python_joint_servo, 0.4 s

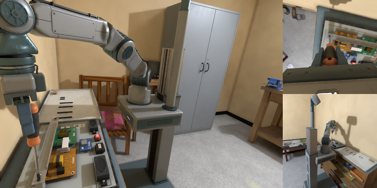R joints -54 59 -29 34 25 94 -158, 536 487 226, -3 -2 -100, 28 -96 1, 31. Torso joints 527. Base. Camera 434 863 417, -39 -87 -30, -92 38 9
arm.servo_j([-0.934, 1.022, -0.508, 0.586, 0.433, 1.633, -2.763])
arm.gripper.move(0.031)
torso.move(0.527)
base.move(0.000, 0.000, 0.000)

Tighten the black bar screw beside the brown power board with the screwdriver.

arm.servo_j([-0.936, 1.020, -0.488, 0.614, 0.412, 1.605, -2.875])
arm.gripper.move(0.022)
